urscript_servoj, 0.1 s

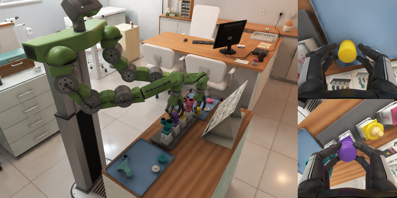R joints -39 32 48 30 125 141 114, 523 152 156, 1 -1 -100, 65 76 0, 25, tips 19 -20 146, 18 21 146, -18 20 146, -18 -20 145. L joints 24 34 37 21 143 113 3, 604 433 41, 0 0 -100, 43 90 0, 51, tips 19 33 147, 18 -34 147, -18 -34 147, -18 34 147. Torso joints 750. Base. Camera 828 -850 952, -36 76 -55, 90 43 -1
servoj([-0.6746, 0.5637, 0.8326, 0.5170, 2.1733, 2.4607, 1.9957]) # right
rq_move(205) # right
set_thumb([0.019, -0.020, 0.146]) # right
set_index([0.018, 0.021, 0.146]) # right
set_middle([-0.018, 0.020, 0.146]) # right
set_ring([-0.018, -0.020, 0.145]) # right
servoj([0.4208, 0.6004, 0.6461, 0.3662, 2.4940, 1.9700, 0.0576]) # left
rq_move(152) # left
set_thumb([0.019, 0.033, 0.147]) # left
set_index([0.018, -0.034, 0.147]) # left
set_middle([-0.018, -0.034, 0.147]) # left
set_ring([-0.018, 0.034, 0.147]) # left
set_torso([0.750])
set_base([0.000, 0.000, 0.0000])

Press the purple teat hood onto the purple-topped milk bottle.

servoj([-0.6722, 0.5541, 0.8511, 0.5150, 2.1669, 2.4740, 1.9839]) # right
rq_move(235) # right
set_thumb([0.017, 0.012, 0.129]) # right
set_index([0.021, -0.024, 0.117]) # right
set_middle([-0.015, -0.024, 0.118]) # right
set_ring([-0.015, 0.023, 0.119]) # right
servoj([0.4209, 0.5976, 0.6499, 0.3672, 2.4929, 1.9723, 0.0564]) # left
rq_move(150) # left
set_thumb([0.019, 0.033, 0.146]) # left
set_middle([-0.018, -0.033, 0.147]) # left
set_ring([-0.018, 0.034, 0.146]) # left
set_base([0.000, 0.000, -0.0001])
